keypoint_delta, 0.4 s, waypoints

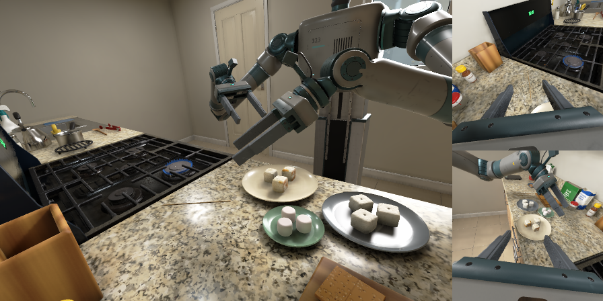R 66 152 681, 35 55 -76, -91 0 -42, 90. L 12 170 431, -83 56 4, 5 0 100, 80. Camera 308, -4 36 93, 99 11 0

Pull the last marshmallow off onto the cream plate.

done
